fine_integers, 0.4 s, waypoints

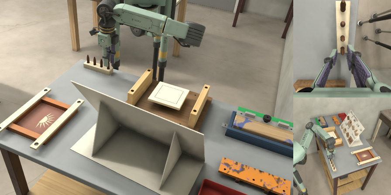R 461 -177 68, 0 0 -100, -88 48 0, 27. Base. Camera 1633 -150 792, -78 11 -62, 9 99 6
46056,-17652,6763,-16035,26973,51,2654,0,0,0

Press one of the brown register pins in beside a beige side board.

46057,-17637,5056,-16070,26983,134,2653,-64,7,1
